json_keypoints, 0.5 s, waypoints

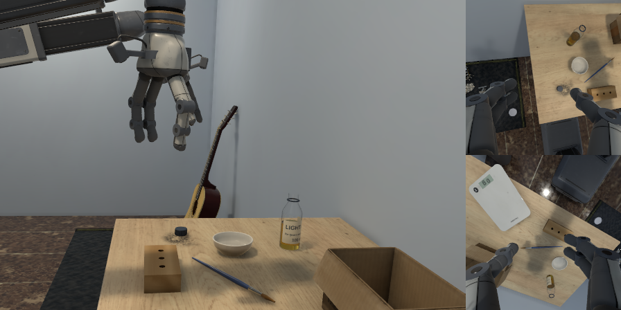R 586 -163 265, 0 0 -100, -51 86 0, 72, tips 0 -49 146, 12 41 147, -12 41 147. L 677 235 259, 36 -15 -92, -18 -98 9, 85, tips 0 52 146, 12 -50 147, -12 -50 147. Camera 562 -820 350, 20 97 -17, 98 -19 6
{"right": {"points": [586.7, -162.8, 385.4, 610.2, -202.9, 265.5, 562.7, -123.6, 265.3], "thumb": [0.0, -49.0, 145.8], "index": [11.5, 40.5, 146.9], "middle": [-11.5, 40.5, 146.9]}, "left": {"points": [633.3, 254.0, 369.4, 667.4, 184.1, 264.1, 686.6, 286.9, 254.4], "thumb": [0.0, 52.0, 146.0], "index": [11.5, -50.2, 146.9], "middle": [-11.5, -50.2, 146.9]}}

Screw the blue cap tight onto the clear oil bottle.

{"right": {"points": [610.4, -59.8, 341.4, 638.4, -81.5, 221.5, 583.1, -38.8, 221.2], "thumb": [0.0, -32.9, 144.9], "index": [11.5, 28.0, 145.9], "middle": [-11.5, 28.0, 145.9]}, "left": {"points": [617.3, 287.8, 321.1, 671.2, 209.5, 234.1, 700.8, 297.9, 223.4], "thumb": [0.0, 44.9, 145.1], "index": [11.5, -42.7, 146.5], "middle": [-11.5, -42.7, 146.5]}}
